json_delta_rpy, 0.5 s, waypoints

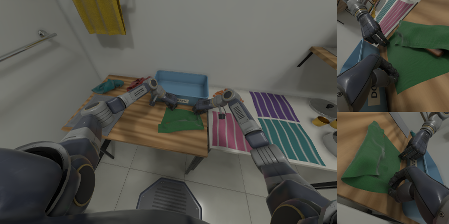R 595 -105 15, 18 5 -98, 5 100 6, 0, tips 16 42 123, 24 57 125, 7 56 124, -10 43 56, -22 42 51. L 607 79 16, 14 -5 -99, -2 100 -5, 0, tips 15 -42 125, 24 -50 125, 7 -51 126, -10 -40 66, -21 -39 60. Base. Head 10 52. Camera 107 13 618, 61 11 -79, 17 -98 0

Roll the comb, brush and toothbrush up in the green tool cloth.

{"right": {"position": {"x": 0.3, "y": -0.2, "z": -1.2}, "rotation": {"roll": -0.1, "pitch": 0.0, "yaw": 0.0}, "thumb": {"thumb_x": 0.0, "thumb_y": 2.5, "thumb_z": -0.8}, "index": {"index_x": -0.4, "index_y": -1.9, "index_z": -0.7}, "middle": {"middle_x": -0.3, "middle_y": -1.6, "middle_z": -0.5}, "ring": {"ring_x": -0.1, "ring_y": 0.1, "ring_z": 0.3}, "little": {"little_x": 0.5, "little_y": -0.8, "little_z": 0.7}}, "left": {"position": {"x": -1.2, "y": 2.1, "z": 6.1}, "rotation": {"roll": 2.5, "pitch": -1.5, "yaw": -0.1}, "grip": 0.04, "thumb": {"thumb_x": 0.0, "thumb_y": 6.3, "thumb_z": -1.0}, "index": {"index_x": 0.2, "index_y": -6.2, "index_z": -0.1}, "middle": {"middle_x": -0.3, "middle_y": -6.9, "middle_z": -1.0}, "ring": {"ring_x": 0.0, "ring_y": 0.2, "ring_z": -0.3}, "little": {"little_x": 0.5, "little_y": -0.2, "little_z": -0.8}}, "base": {"forward": 0.0, "left": 0.1, "turn_left": 0.0}, "head": {"pan": 0.1, "tilt": -0.1}}
